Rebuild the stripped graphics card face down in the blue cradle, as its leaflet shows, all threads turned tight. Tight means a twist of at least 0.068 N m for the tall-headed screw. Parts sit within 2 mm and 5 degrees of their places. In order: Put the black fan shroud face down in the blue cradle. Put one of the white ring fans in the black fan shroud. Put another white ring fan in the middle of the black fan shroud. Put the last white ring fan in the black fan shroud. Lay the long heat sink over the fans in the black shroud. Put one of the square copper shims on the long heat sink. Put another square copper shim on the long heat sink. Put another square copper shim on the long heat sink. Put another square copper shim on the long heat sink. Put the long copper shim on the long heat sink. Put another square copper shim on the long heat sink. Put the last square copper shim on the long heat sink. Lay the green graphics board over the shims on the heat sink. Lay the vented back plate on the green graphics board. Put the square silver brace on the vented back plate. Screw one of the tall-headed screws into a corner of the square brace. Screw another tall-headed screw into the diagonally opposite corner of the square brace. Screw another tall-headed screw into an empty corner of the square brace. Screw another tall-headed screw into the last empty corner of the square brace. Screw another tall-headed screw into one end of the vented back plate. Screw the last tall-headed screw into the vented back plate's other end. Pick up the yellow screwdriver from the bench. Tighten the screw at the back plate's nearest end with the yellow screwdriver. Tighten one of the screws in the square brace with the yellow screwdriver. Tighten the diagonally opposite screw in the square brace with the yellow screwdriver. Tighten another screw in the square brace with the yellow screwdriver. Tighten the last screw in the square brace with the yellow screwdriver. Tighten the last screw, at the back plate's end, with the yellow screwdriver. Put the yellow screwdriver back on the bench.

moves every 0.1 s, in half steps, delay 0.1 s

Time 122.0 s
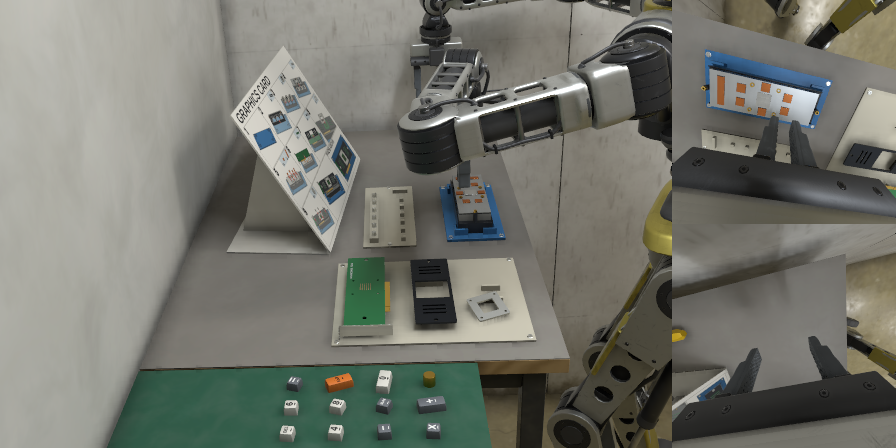C527 R544651693500600500600500497067e616590694 L547658595502600500496500400017e526607526

L475502471500476500540
L467502462500470500528
L463502455500466500500
L462502454500464500500
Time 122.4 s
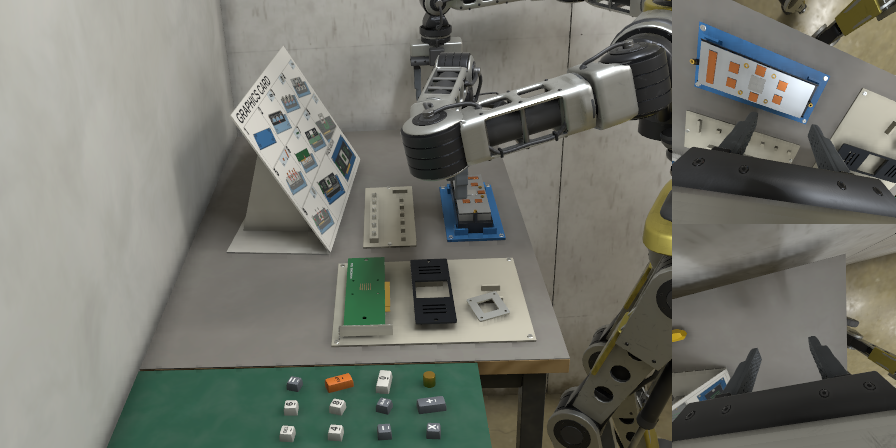C527 R544651693500600500600500497067e616590694 L542658589502600500512500401074e527607519

L462502454500464500500
L463502455500464500500
L463502455499462501500
L462502454499462501500
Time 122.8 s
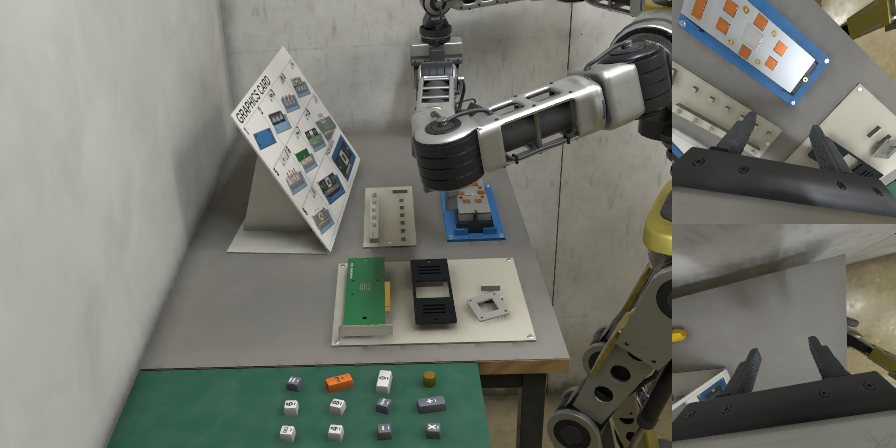C527 R544651693500600500600500497067e616590694 L534659579502600501539500408074e531606507

L462502454500464500500
L463502455500464500500
L461504457500464500500
L462504454499464501500
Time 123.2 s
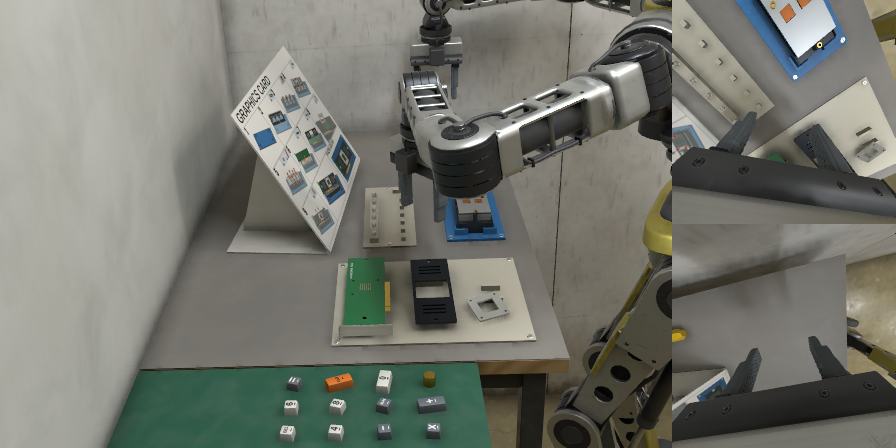C527 R544651693500600500600500497067e616590694 L525659569501600501563500423074e535604498

L462502454499464501500
L462502454500464500500
L462502454500464500500
L463502455500464500500
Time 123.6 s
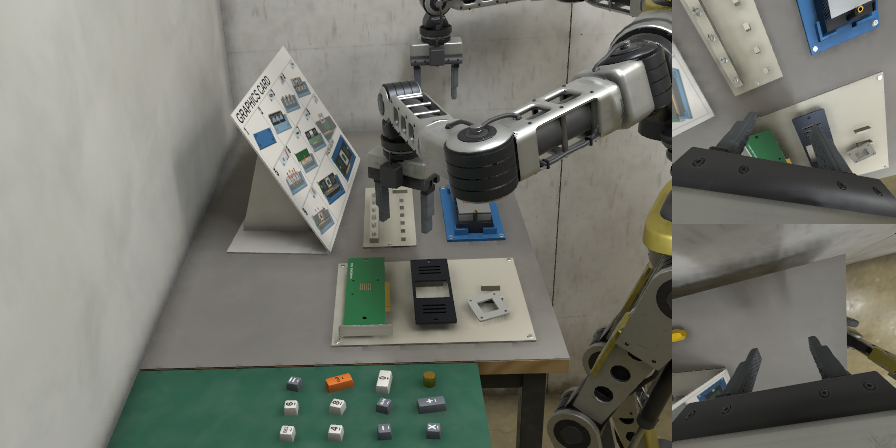C527 R544651693500600500600500497067e616590694 L517660559501600501582500443074e539602491

L463502455500464500500
L463502455499464501500
L460502455499464501500
L461502457500464500500
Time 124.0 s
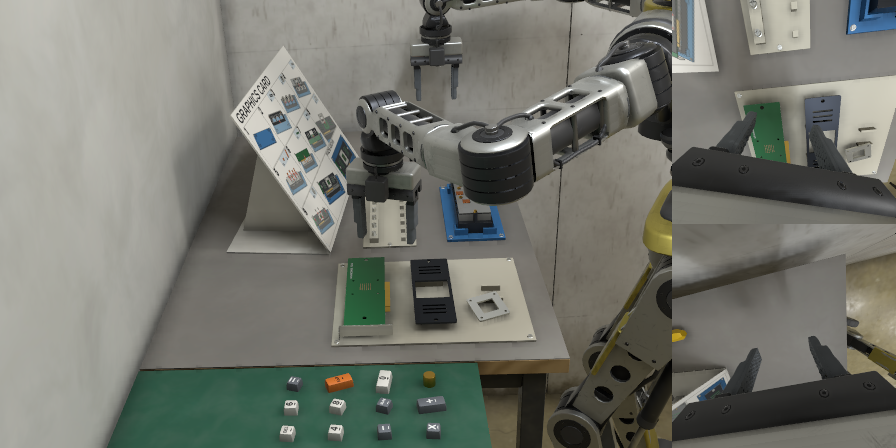C527 R544651693500600500600500497067e616590694 L508660549500600500595500467074e543601486

L467502460500468500500
L473502465499472501500
L481502477499480501500
L488500487501490501500
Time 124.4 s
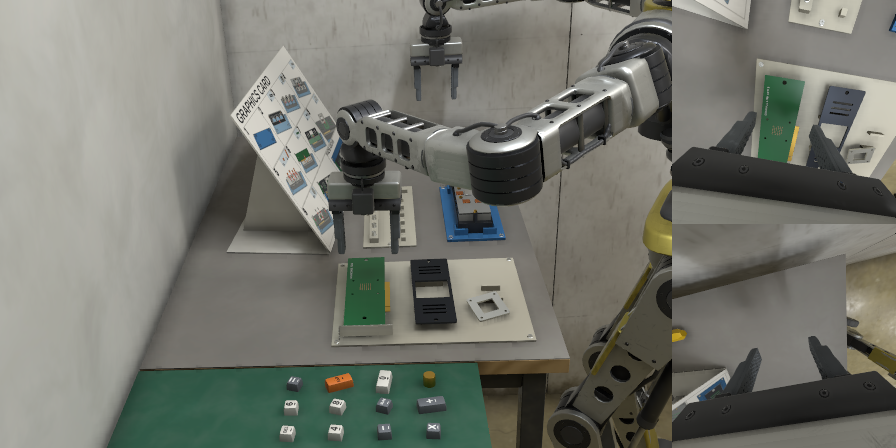C527 R544651693500600500600500497067e616590694 L501661541500600500600500492074e545600484

L493500493501496501500
L497500497500498500500
hold
hold
